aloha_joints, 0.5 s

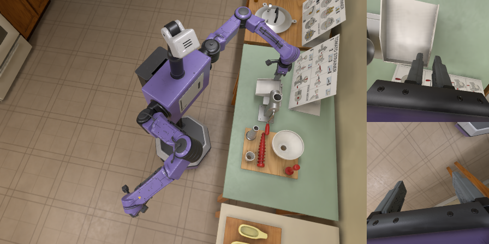R joints 121 0 -73 120 -132 72 50, 247 -568 168, 0 0 -100, 0 100 0, 94. L joints 89 94 91 110 -55 -109 76, 410 472 173, 0 0 -100, -41 91 0, 22. Torso joints 829. Base. Camera 486 -447 1378, -27 27 -93, 79 61 -5
[1.554, 1.637, 1.580, 1.926, -0.967, -1.899, 1.324, 0.23, 2.116, 0.007, -1.273, 2.089, -2.297, 1.259, 0.876, 1.00, 0.829, 0.000, 0.000, 0.000]

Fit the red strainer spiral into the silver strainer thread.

[1.701, 1.397, 1.672, 1.976, -0.740, -2.177, 1.396, 0.23, 2.116, 0.007, -1.273, 2.089, -2.297, 1.259, 0.876, 1.00, 0.829, 0.000, 0.000, 0.000]
